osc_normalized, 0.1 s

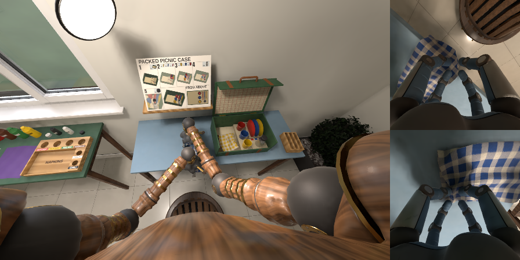R 597 -23 30, 0 3 -100, -73 68 2, 31, tips 0 -25 179, 25 0 179, 0 25 179, -25 0 179. L 387 -36 30, 0 -10 -99, -100 4 0, 31, tips 0 25 179, 25 0 179, 0 -25 179, -25 0 179. Base. Camera 104 -8 1006, 53 -7 -84, -13 -99 0

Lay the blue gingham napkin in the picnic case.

[0.000, 0.000, 0.000, 0.000, 0.000, 0.000, 0.65, 0.000, 0.000, 0.000, 0.000, 0.000, 0.000, 0.000, 0.000, 0.000, 0.000, 0.000, 0.000, 0.000, 0.000, 0.000, 0.000, 0.000, 0.000, 0.65, 0.000, 0.000, 0.000, 0.000, 0.000, 0.000, 0.000, 0.000, 0.000, 0.000, 0.000, 0.000, 0.000, 0.000, 0.000]
